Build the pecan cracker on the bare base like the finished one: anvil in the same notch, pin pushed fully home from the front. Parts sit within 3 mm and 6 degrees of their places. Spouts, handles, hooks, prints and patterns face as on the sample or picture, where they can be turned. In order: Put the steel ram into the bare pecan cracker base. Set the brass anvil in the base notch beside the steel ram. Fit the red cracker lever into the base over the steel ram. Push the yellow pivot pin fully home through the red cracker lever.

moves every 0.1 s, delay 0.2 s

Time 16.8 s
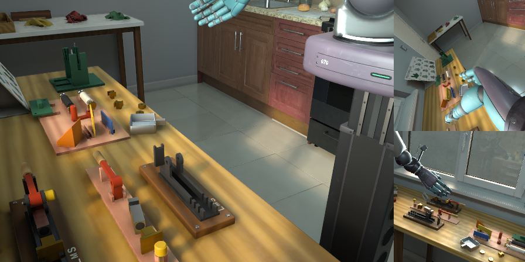C525 R500530484411545492505527596096t515488623i521606624m504606625r487607622l472604602e591427464

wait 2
R500500500499501500500
R500500499498502500500
R499500498496503500500
R499500497494504501500
R499500496492505501500e501498492
R498501494489507501500e502498490
R498501492487508501500
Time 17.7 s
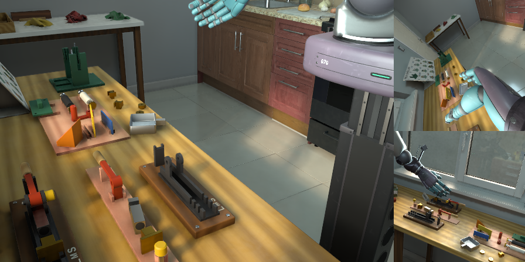C525 R500530484411545493508530595096t515488623i521606624m504606625r487607622l472604602e591427462

R497502488485509502500
R496502484483510502500
R494503480481510503500
R493504477478511503500e497497477
R492505472476512503500e495498475
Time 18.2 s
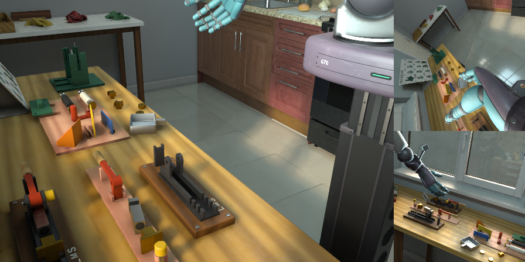C525 R499530480409542496517547587096t515488623i521606624m504606625r487607622l472604602e591426457

R490506467474512504500e494498471
R488507461472512504500
R487509455470513505500
R485509450468513505500e489501471
R484510446466514506500e487502472
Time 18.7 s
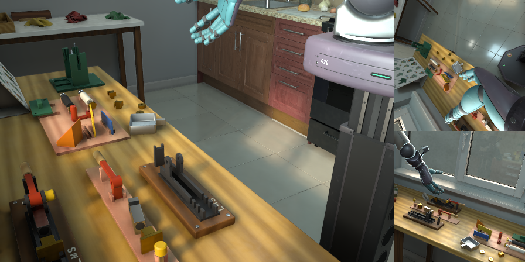C525 R495532469407536498527573562096t515488623i521606624m504606625r487607622l472604602e589425446

R483510442465514506500e485503475
R483511439463514505500e483504473
R482511437462514505500e481505472
R481511436461515505500e478506473
R480512436461516505500e476508474
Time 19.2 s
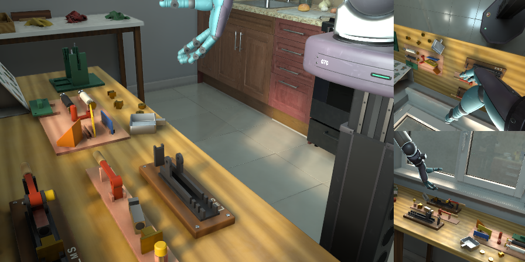C525 R488535446404528502528595516096t515488623i521606624m504606625r487607622l472604602e584426434

R481512438460518505500e474509476
R481511441460519505500e473510478
R482511445461520505500e472511480
R483511451462521504500e471512482
R484512457463522504500e470513484
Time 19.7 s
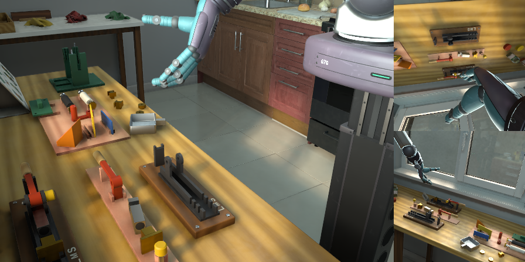C525 R480540421404524511518589458096t515488623i521606624m504606625r487607622l472604602e574429423

R485512464464523504500e469514486
R486513471465524503500e469514488
R488514478467525503500e470515490
R491515484469526502500e470515492
R494516489472526502500e472515494
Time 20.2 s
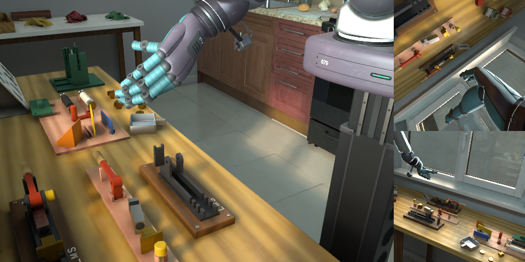C525 R473545404408529528493556418096t515488623i521606624m504606625r487607622l472604602e562434416

R496516494475526501500e473514495
R499517499477526501500e474515496
R501517503480525501500e476514497
R503517505482524500500e478514498
R505517507485522500500e480513499
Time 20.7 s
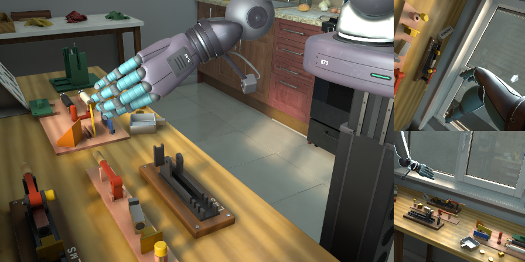C525 R471552399421541546459521411096t515488623i521606624m504606625r487607622l472604602e551440413

R506515507487520499500e482511500
R507514507489517499500e485510500
R507512506491515499500e487509500
R507510506493512499500e490508500
R506508505495510500500e492506500
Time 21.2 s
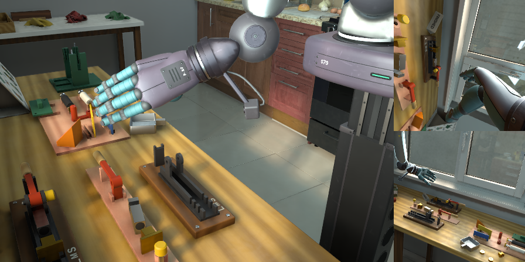C525 R473559402437553557434503425096t515488623i521606624m504606625r487607622l472604602e543445413

R505505504497507500500e494504500
hold
hold
hold
hold
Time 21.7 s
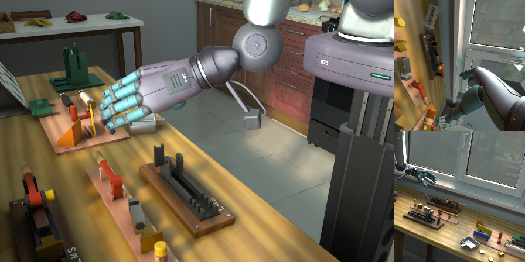C525 R476563403446557561424498435096t515488623i521606624m504606625r487607622l472604602e540447413

hold
hold
R501499502
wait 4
Rm500499500
Ri498500500m500485500r500492501l500499501
Ri496500500m500453485r500462496l502480507
Ri495500500m501445465r502437471l505448498
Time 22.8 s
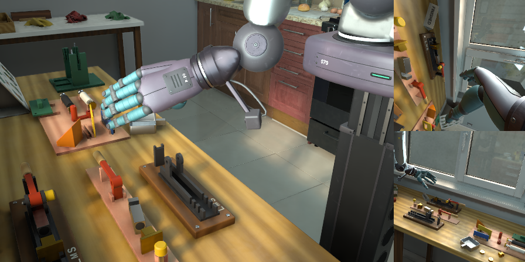C525 R476563404446557562424498435096t515488623i521606624m504605625r487607622l472604602e540447413

Rm502458453r502447450l507438471
Ri498500500m502482464r502474451l505459452
Rr501495473l502487464
Rl500501485
Rl501500498
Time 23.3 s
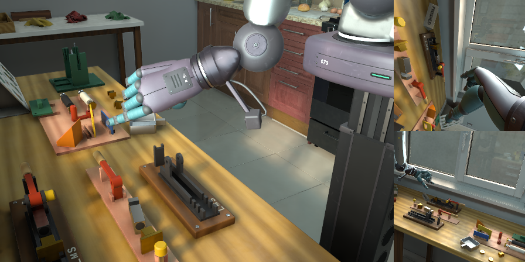C525 R476563404446557562424498435071t515488623i516605624m506544577r489540571l479538570e540447413

R499506496499502500500t500511501i500489501r500501498l501500496
R498517486498504499500
R496531477497508498500t500514501i500487501l500500497
R496541472496512497500t500512500i500487500
R496547472495515496500t500513500i500487500
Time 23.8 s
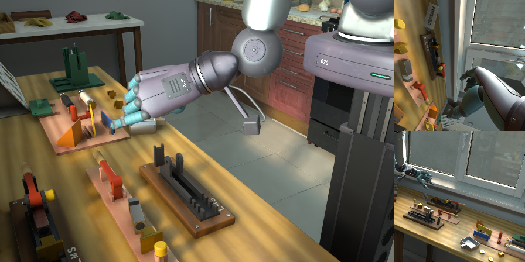C525 R475566401448558562422498437056t515498624i516595625m506543575r490540566l479539560e539449412

R498551476494517496500t500504500i500497500
R498553482494518496500t501516499i501487499m500500498r500500498l500501498
R498554490494518496500t500504500i500497500m500501500r500499500l501500500
R497550497494516496500i499498500r500500501
R497544503495512497500m500500501l500500501
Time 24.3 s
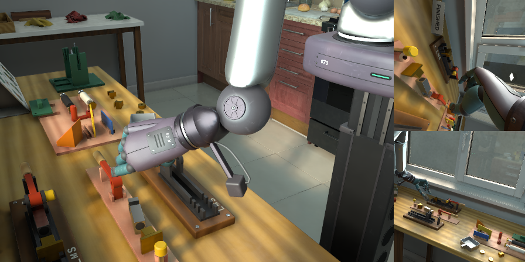C525 R474586391466565568410499456030t516515624i516578625m506543574r490541565l478539559e530465400

R497534506497508498500
R498524507
R498514505499502500500
R499507504
R500502502
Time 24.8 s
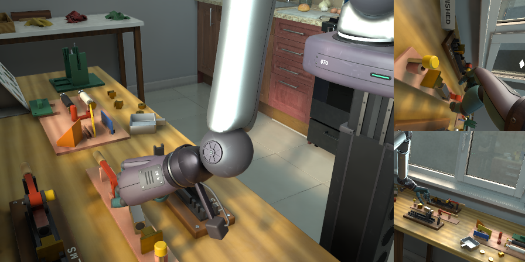C525 R474601392478569569405500469033t515514624i515580625m506543574r490540566l478539560e524480396

hold
hold
R500504503t500506500i500495500e496505503
R499509506
R498515509i500495500
R497517510t500504500i500495500
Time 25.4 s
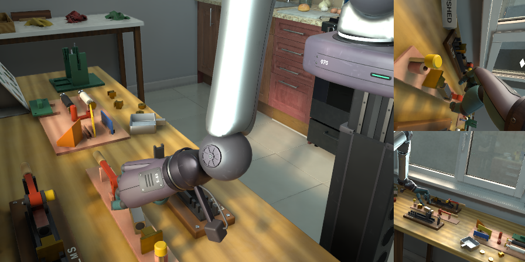C525 R473603392478570568405500469031t515515624i515579625m506543574r490540566l478539560e523482396

R498517510t500504500i500495500
R498516508t500504500i500495500
R499512506t500504500i500495500
R499508505t500504500i500495500
Rt500504500i500495500
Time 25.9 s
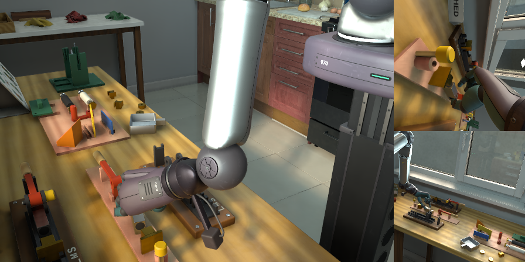C525 R472609396478570568405500469020t515522625i515571625m506543574r490540566l478539560e521487397

R500501502t499505500i500494500
Rt499505500i500494500
Rt500505500i501494500
Rt500505500i500500499
Rt501504499i501495499
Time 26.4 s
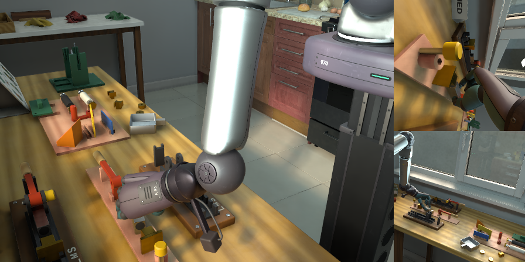C525 R472612397478570568405500469010t515529625i515564626m506543574r490540566l478539560e520489396

Rt501511496i502487496m500500497r500500498l501500498
Rt502517494i503480493r500500497
Rt502519493i503479492m500500497l501500497
R501498501t502521493m500500497r500500497
R501491501m500500497r500500497l501500497
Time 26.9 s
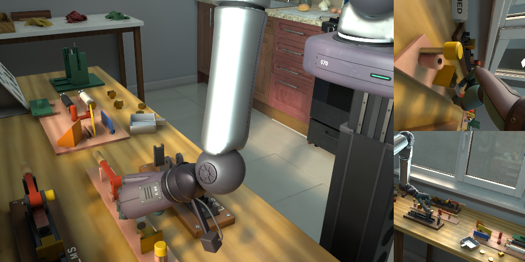C525 R472612397478570568405500469007t515530624i516561626m506543573r490541565l479539559e520489396

R501481503m500500497r500500497
R505466509500498500500t502520493m500500497r500500497l500500498
R511456517500496500500m500500497r500500497l500500498
R519451526500493500500
R526453534500492500500m500500497r500501498l500501498
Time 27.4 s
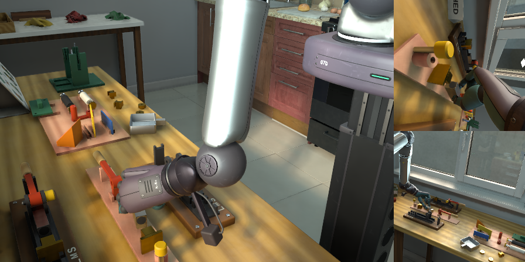C525 R472607397478570568405500469006t515531624i515560625m507544568r490540560l479539555e521485398

R531458541500492500500
R534464546500492500500e513459525
R534475548500492500500m500501498r500501499l500501499e508470524
R532486546501491500500e501483521
R526499536500493499500e496498512
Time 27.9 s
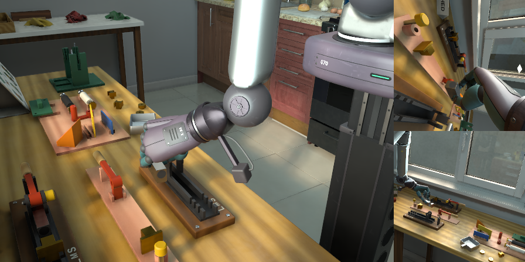C525 R482589410470570565409499459006t515531624i515560625m507544564r490541558l479540552e527465406

R518508523500494499500r499501499l500501499e491508505
R510512512e491513499
R505512506e491514497
R502508503e494510498
hold
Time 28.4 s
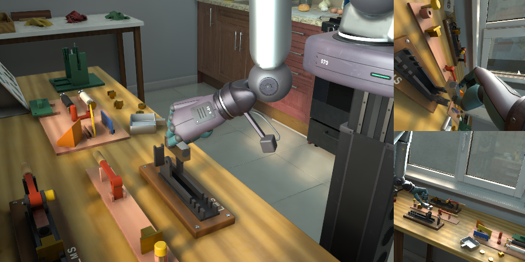C525 R491588423464570562413500450007t515531624i515560625m507545563r490542556l478542551e526462411

hold
hold
hold
R501499501500500502500
R501500501500499503500
R500502501
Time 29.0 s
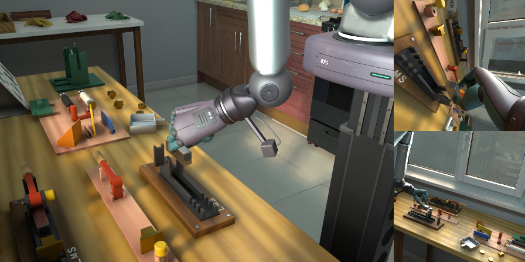C525 R492591424464570562414500450007t515531624i515560625m507545563r490542556l478542551e524465410

R500504501
R500504501
R500504501
R501503500
R502502501
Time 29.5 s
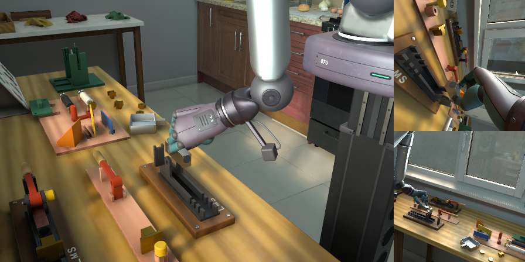C525 R491592424462569562414498449007t515531624i515560625m507545563r490542556l478542551e523467409

R503502501
R503503502
R502507502
R501512501
R500520500
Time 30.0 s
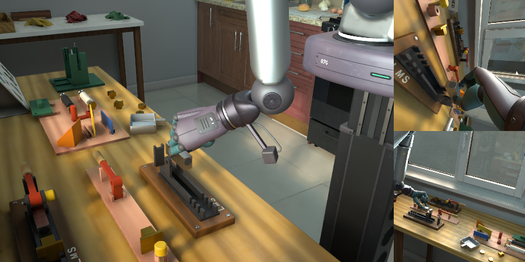C525 R492593424462569562414498449007t515531624i515561625m507545563r490542556l478542551e522469409

R500525500
R500525500
R501521501
R501516501
R501512501
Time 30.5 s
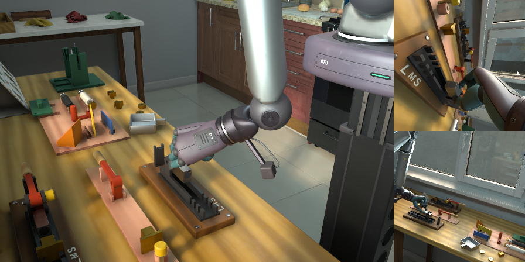C525 R492602424462569562414498449007t515531624i515561625m507545563r490542556l478542551e519477406

R501509501
R501507501t500520493r500501500
R501504501
hold
hold
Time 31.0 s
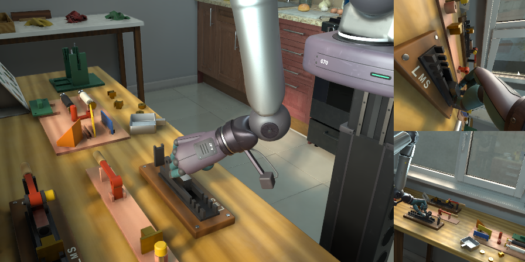C525 R492607424462569562414498449007t515531624i515561625m507545563r490543556l478542551e517483405

hold
Rt501515496i503485495
Rt500505499i501495499
Rt500499500i500501500
Rt499497500i499503500
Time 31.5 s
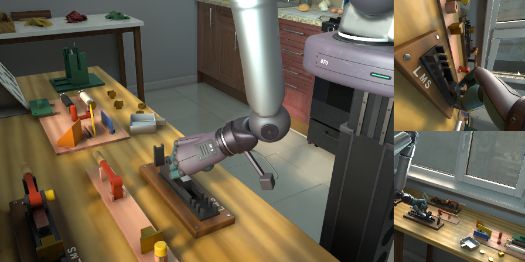C525 R492607424462569562414498449007t515531624i516561625m507545563r490543556l478542551e517484404

Rt499495500i499505500
Rt500483499i500518499m500499505r500498503l500498503
Rt500483500i500519500m500499504r500499503l500499503
Rt500488500i500513500m500499509r500498506l501498506
Rt500495500r500500504l501500504
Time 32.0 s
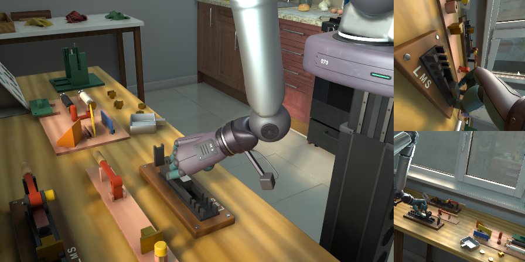C525 R492607424462569562414498449024t515520624i515574626m507544565r490542558l478541552e517484404

Rm499500506r500500502l500500503
Rr500500502l500500502
Rr500500502
R500499501m500500501
R500497501r500500502l501500501
R500494500e500494504
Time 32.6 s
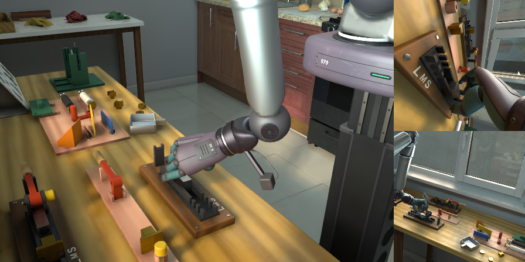C525 R492607424462569562414498449036t515511624i515582626m506543574r490541564l478540558e517484404

R501485499499501501500e503485506
R502476497496503501500r500499501l500499501
R501471494488508503500
R501472491480514504500
R500476488474519506500
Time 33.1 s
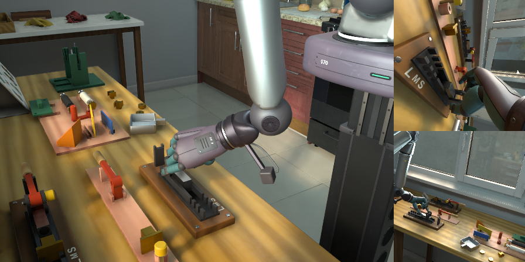C525 R492602423462570561413496451037t515511624i515582626m506543574r490541566l479539559e518480406

R500481485471521506500
R500485482471522507500
R500488480470522507500
R500490478470522507500
R499492477470521507500
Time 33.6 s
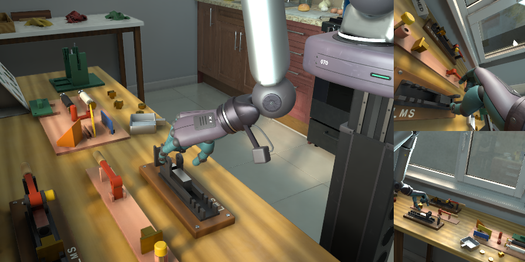C525 R492594417470586541405476480037t515511624i515582626m506543574r490540566l478539560e519470414

R499494476470521507500e493504513
R499497476470521507500e491508512
R499499475471521506500e490512510
R499501475471521506500
R498503475471521507500
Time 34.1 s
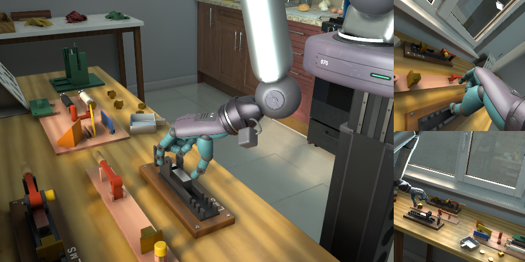C525 R492592406468594511408467522037t515511624i515582626m506543574r490540566l478539560e517470420

R498506476470521507500
R497508476470521507500
R497510478470521507500
R496511479470522507500
R496513481471521506500
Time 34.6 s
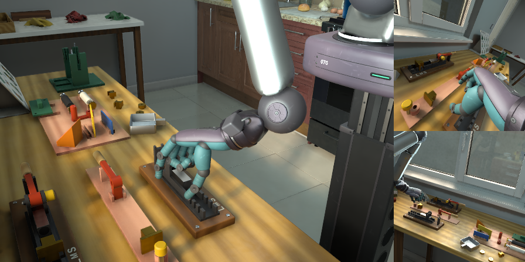C525 R490594394459590483423476559037t515511624i515582626m506543574r490540566l478539560e512477421

R494516483474519506500
R493518485478515505500
R493517489485510503500
R494514492
hold
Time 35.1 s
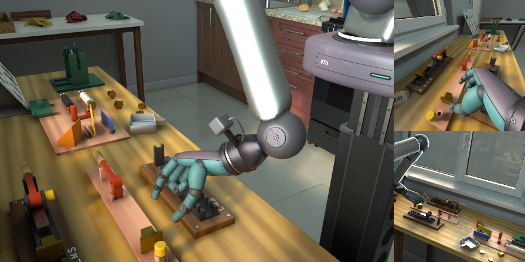C525 R487600386445576466444497583037t515511624i515582626m506543574r490540566l478539560e508489422

R498504499
hold
hold
hold
R498504499t500505500i500496499
R495509497
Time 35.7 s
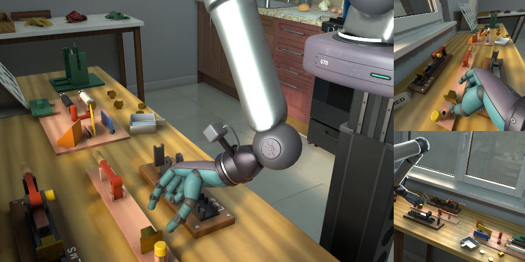C525 R485603384443574464446500584037t515511624i515582626m506543574r490540566l478539560e507494421

R493515495t500505500i500495500e498516497
R492517494t500504500i500495500e498518496
R492516494t500504500e498517497
R492514495t500504500i500495500
R494511497t500504500i500496500
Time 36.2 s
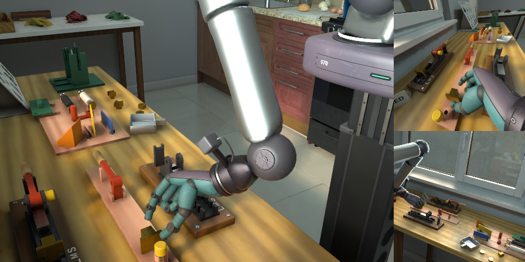C525 R483607383443574464446500584027t515517624i515576625m506543574r490540566l478539560e506497420

R496507498t500503500i500496500
Rt500504500i500496500
R499501500i500496500
R500500501t500504500i500496500
Rt500504500i500496500
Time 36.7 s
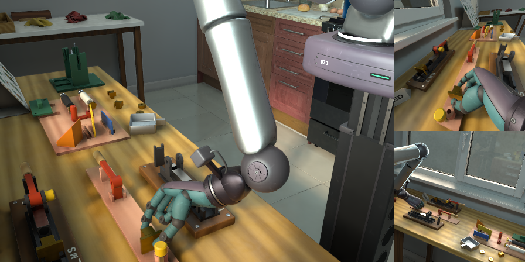C525 R481611381443574464446500584019t515523624i515570625m506543574r490540566l478539560e506501419

Rt500504500i500496500
Rt500504500i500496500
Rt500504500i499500500
Rt500503499i500496499
Rt501513497i502486496m500500498r500500498l501501498
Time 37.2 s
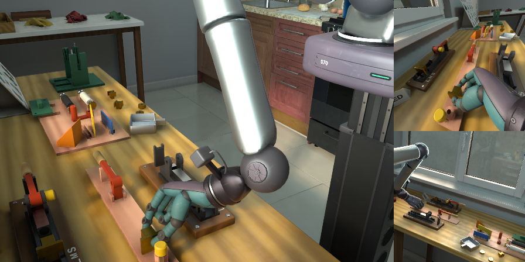C525 R481611381443574464446500584012t515527624i515566626m506543574r490540566l478539560e506502419

R501498501t502521493i504477492m500500497r500500497
R501489501t502524492i504476491m500500497r500500497l501500497
R503479503t503525491i504475490m500500497r500500497l501500497
R510466513500501501500m500500497r500500497
R521459524m500500497r500500497l500500498
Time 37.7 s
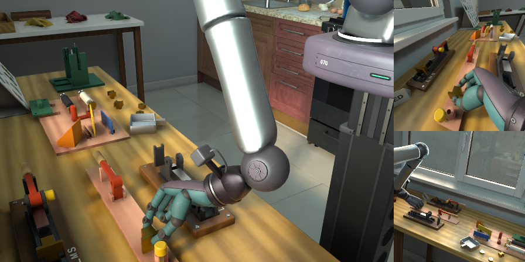C525 R481610381444574464446500584010t514529624i516564625m506543571r490540563l479539557e506501419

R532461537500502500500m500500497r500500497l500500498
R539469545500502500500e502474521
R543482551500502500500m500500497r500501497l500501498e499488519
R543494551500502500500
R536506542500502500500m500500497l500501498
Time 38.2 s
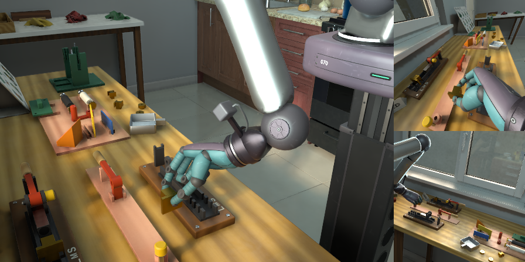C525 R491596393443574465448500585009t514529624i517564625m506544567r490540559l479540554e507488425

R527515530500502500500
R515517517m500501498r500501499l500501499
R508515508
R503509504
Rt505524491r499501499
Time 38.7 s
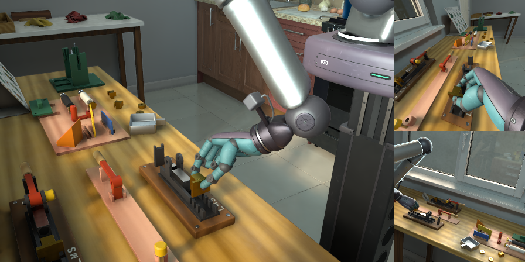C525 R503600407442574466450500586010t514530624i517564625m506544563r490541557l478541551e505493428

hold
hold
R501500500499502499500
R501500499499504498500
R501502499
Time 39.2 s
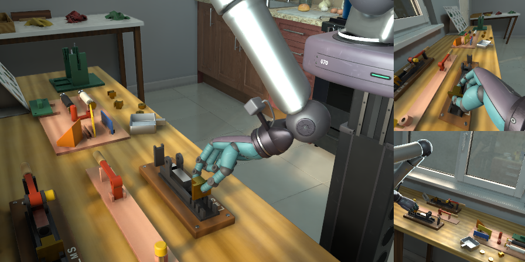C525 R503601407442574466450500586010t516530624i517564625m506545563r490542556l478542551e505495427

R501503500499502499500
R501506501
R501508501
R501510501
R501510501
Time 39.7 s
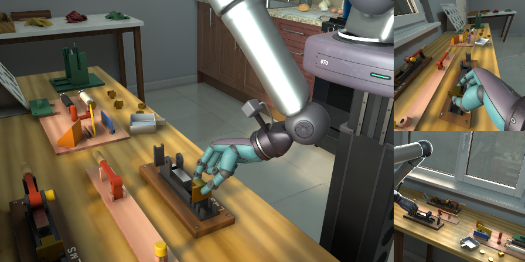C525 R503603407442575467453502588010t516530624i517564625m506545563r490542556l478542551e505496428

R501509501
R501507500
hold
R501502500
hold
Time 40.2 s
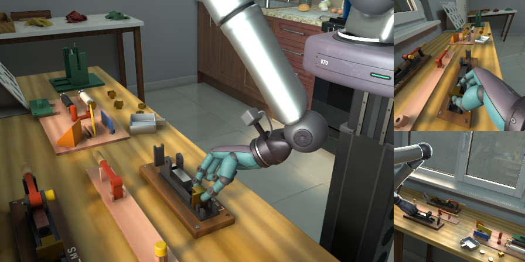C525 R503607407442575467453502588010t516530624i517564625m506545563r490542556l478542551e504500427

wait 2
R501498501t502512497i501487496
R502496501t501500500i500499500
R502493502t500498500i500502500
R503491502t500496500i500504500
R504483503t500490500i500510500m500499503r500499502l500499501
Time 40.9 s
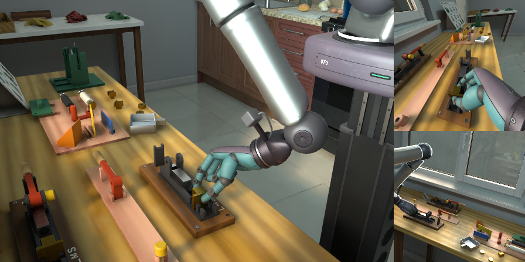C525 R503607407442575467453502588012t515528624i516565626m506545563r490542556l478542551e504500426

R504475504502499500500t500490500i500510500m500500506r501497503l500499504e502477508
R500467505509494498500t500493500i499506500m500500506r500499506l500499503
R495465505516488496500t500498500m500500506r500499504l501499505
R488468505523482494500m500500505r500500503
R483473505526480493500m500500504r500500502l500500503
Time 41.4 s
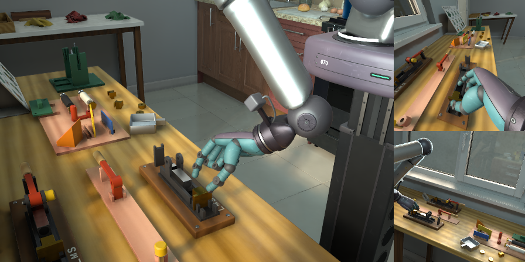C525 R504598408444577469450498587027t515518624i516576626m506544569r490540560l478540554e505493428

R478478505528479492500m500500503r500500502l500500502
R475481505528479492500r500500502
R472484505528478492500r500500502
R469487506528478493500r500500502
R467489506528479493500l501499501e514476500
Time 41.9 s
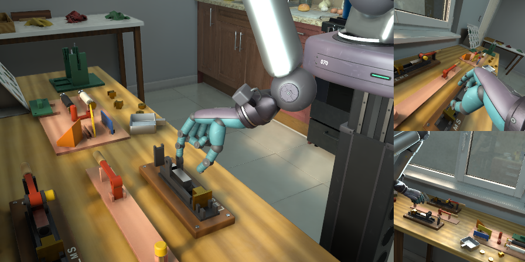C525 R497589411459590486427477564027t515518624i515576626m506544574r490540564l478540559e513473429

R465491506528479493500r500500501e512481499
R465494506528479493500e510486498
R464496506528479493500e508490495
R464498506528479493500
R464500507528479493500
